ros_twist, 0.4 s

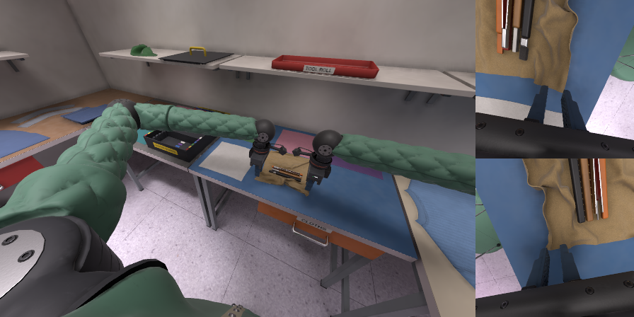R 636 -57 811, 0 0 -100, 100 -3 0, 19. L 635 155 806, 1 0 -100, -100 3 -1, 23. Base. Camera 140 35 1317, 69 31 -66, 41 -91 0

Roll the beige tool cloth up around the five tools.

right_twist: {linear: {x: -0.020, y: -0.001, z: -0.047}, angular: {x: -0.02, y: -0.12, z: 0.00}}
right_gripper: {position: 0.019}
left_twist: {linear: {x: -0.020, y: -0.004, z: -0.039}, angular: {x: 0.00, y: -0.11, z: 0.00}}
left_gripper: {position: 0.020}
cmd_vel: {linear: {x: 0.000, y: 0.000}, angular: {z: 0.000}}
